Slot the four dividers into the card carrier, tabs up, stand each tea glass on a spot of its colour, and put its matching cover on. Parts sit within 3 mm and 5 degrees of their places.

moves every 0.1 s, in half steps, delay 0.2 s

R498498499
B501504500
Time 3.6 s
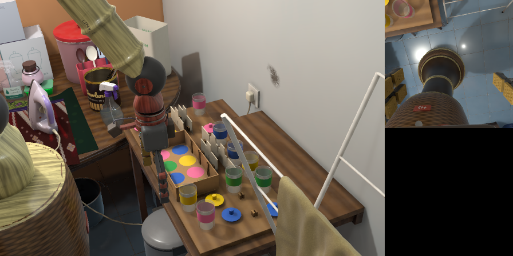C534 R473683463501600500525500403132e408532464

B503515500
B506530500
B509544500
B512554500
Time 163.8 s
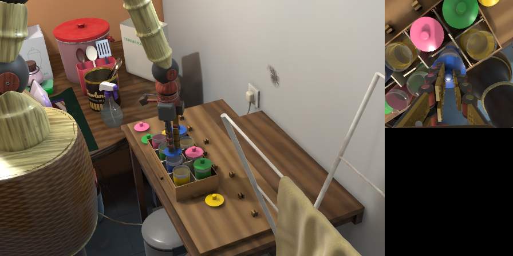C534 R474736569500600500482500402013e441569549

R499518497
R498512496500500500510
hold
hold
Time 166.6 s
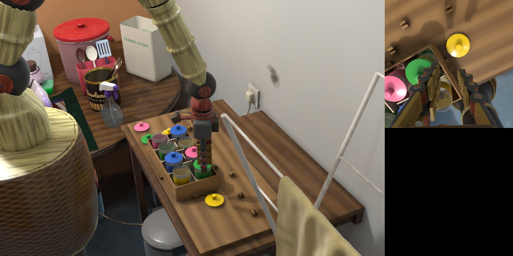C534 R503737541499600501494501400029e458577529

R504538493
R498518499
hold
hold
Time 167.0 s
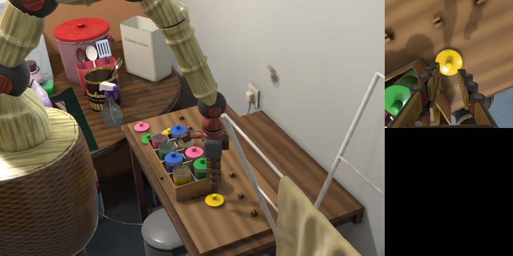C534 R507748537500600501495501400029e462584528

R498498499
hold
hold
hold
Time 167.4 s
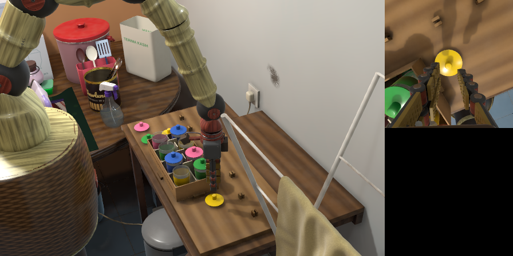C534 R507748538500600501495501400029e462584528

hold
R498496499
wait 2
R500512500
R500530500
R498548499
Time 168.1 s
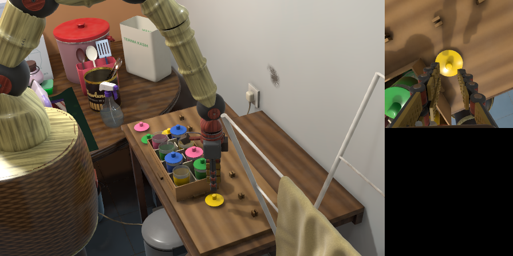C534 R507748538501600501495501400029e462585528

R499552497
R497544498500500500500
R497528498
R498510499
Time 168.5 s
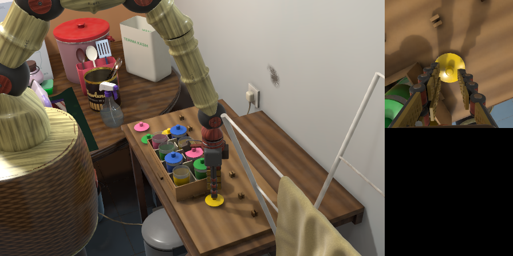C534 R507758538500600500495500400029e466593529

hold
hold
R499496497500500500480
hold
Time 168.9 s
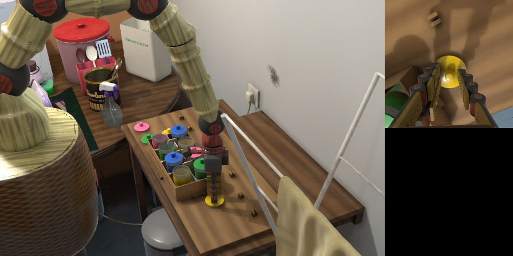C534 R507761538500600500495500400029e467595529

R498498499
hold
hold
hold
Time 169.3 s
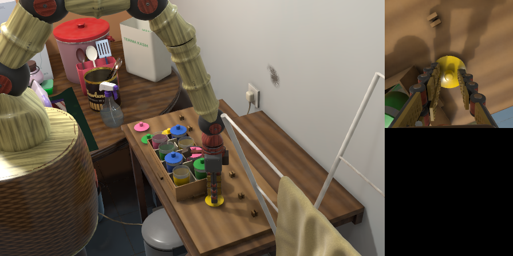C534 R507761538500600500495500400029e467595529

hold
hold
hold
hold
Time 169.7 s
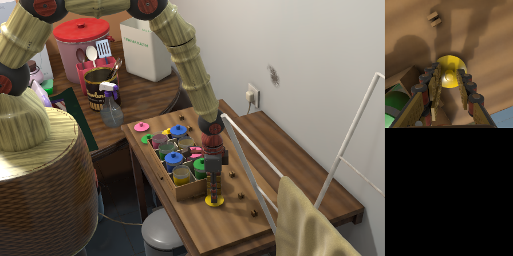C534 R507761538500600500495500400019e467595529

hold
hold
R499496497500500500495
R499496497500500500504
hold
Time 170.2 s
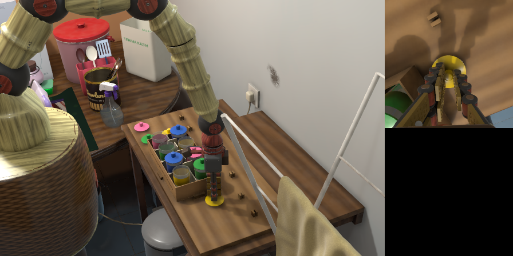C534 R507761538500600500495500400013e467595529

hold
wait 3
R498480499
R498460499
R498430499
